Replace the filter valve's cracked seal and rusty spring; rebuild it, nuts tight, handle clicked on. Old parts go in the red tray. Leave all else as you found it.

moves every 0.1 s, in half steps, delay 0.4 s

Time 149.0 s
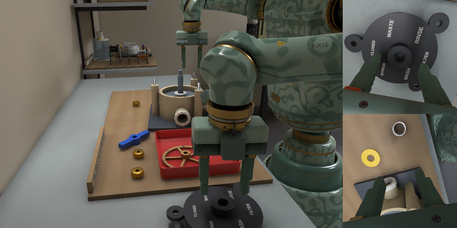C521 R519560513500600500600500496045e533498584 L522575350500600500600500501057e594513346

R507526519
R503510508500502500500e505500507
Re500494500
hold
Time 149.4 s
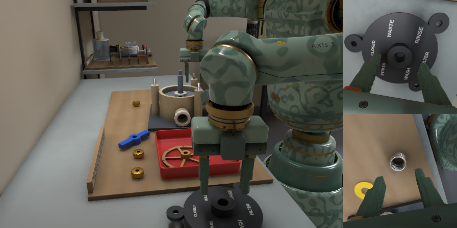C521 R522575524500600500600500495045e539506592 L522575350500600500600500501057e594513346

hold
R498508500
R496522499
R496536499
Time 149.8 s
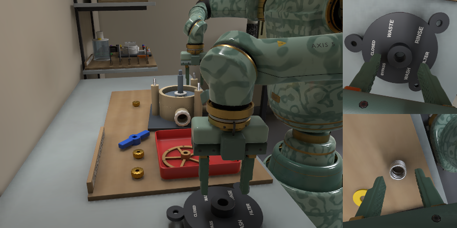C521 R523577525500600500600500494045e539506593 L522575350500600500600500501057e594513346

R498546498
R500540500
R502526500
R502512500
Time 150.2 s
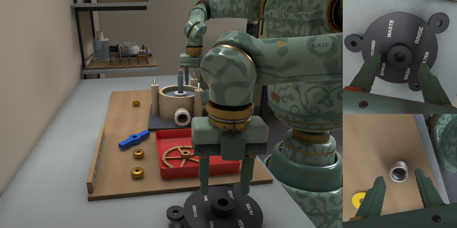C521 R522580525500600500600500494045e539507592 L522575350500600500600500501057e594513346

hold
hold
R500498502500498500460
R500498502500498500460
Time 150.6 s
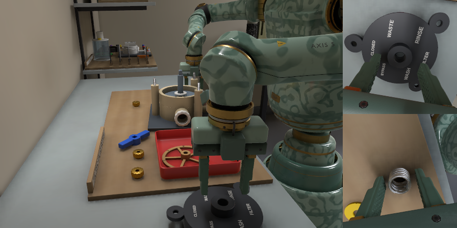C521 R522588524500600500600500494045e538512591 L522575350500600500600500501057e594513346

R502500500500500500460
R502500500500502502490
R502500500500500500490
R500500500500500500490
hold
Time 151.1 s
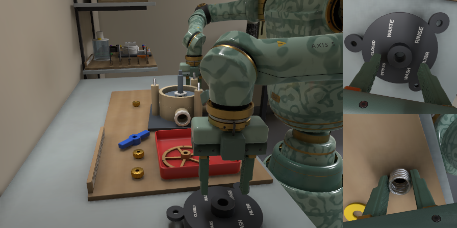C521 R522588525500600500600500495030e538512591 L522575350500600500600500501057e594513346

hold
hold
hold
R500486500
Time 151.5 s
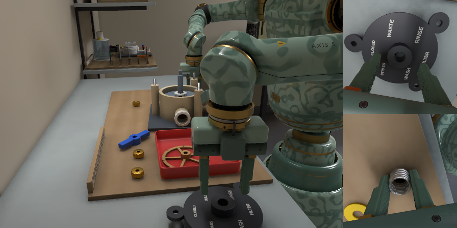C521 R522588524500600500600500495030e538512591 L522575350500600500600500501057e594513346

R500470498
R499448494
R498430484
R491418469500498500500e483454480
R488414455e472450462
R486414447500498500500
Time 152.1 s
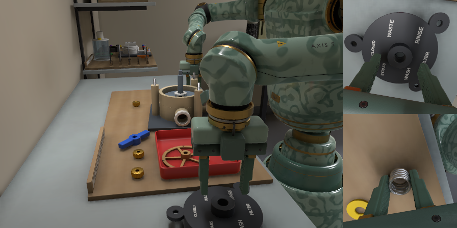C521 R522585524500600500600500494030e538511591 L522575350500600500600500501057e594513346

R486416443
R483422438500498500500
R482430430500496500500
R478444418500496500500
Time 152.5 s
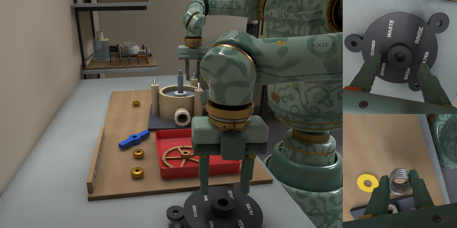C521 R520568518500600500600500495030e535501587 L522575350500600500600500501057e594513346

R475458411
R474470407498496500500
R474476405
R477482408498496502500
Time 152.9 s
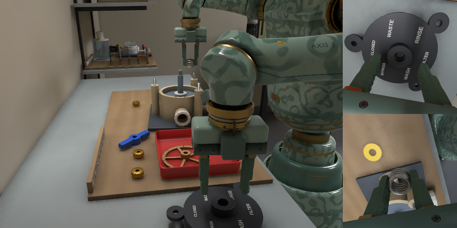C521 R516549502500600500600500498030e527491570 L522575350500600500600500501057e594513346

R478488416
R483494438
R488498461
R494500485500498500500
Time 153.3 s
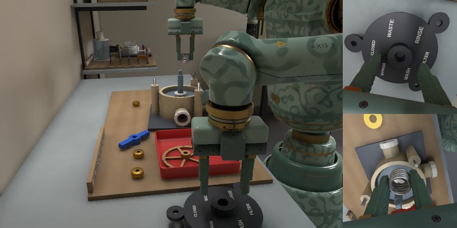C521 R510543484501600500600499500030e523488554 L522575350500600500600500501057e594513346

R499502496500498500500
hold
R500500502
hold
